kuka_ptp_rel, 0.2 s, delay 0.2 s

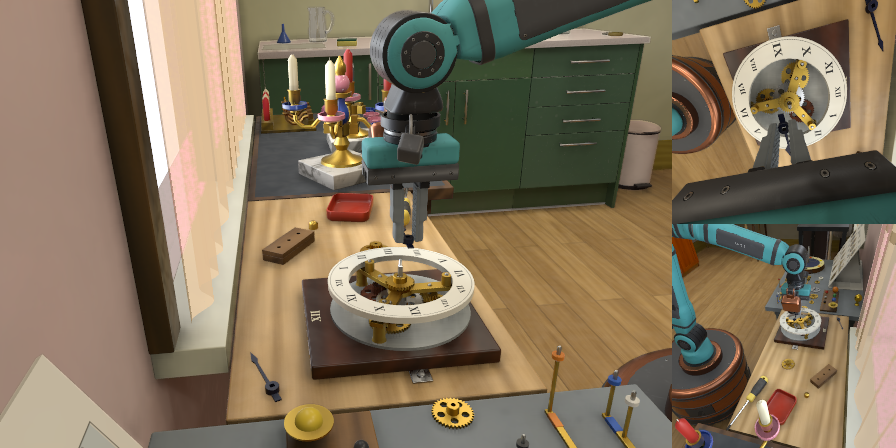R joints -23 3 104 0 73 92, 632 241 124, 0 0 -100, 93 36 0, 14. Camera 548 897 417, 24 -89 -39, -97 -25 -3

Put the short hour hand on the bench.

PTP_REL {A1 3.72, A2 -2.01, A3 2.62, A4 0.00, A5 -0.59, A6 -3.72}
GRIP(0.1)
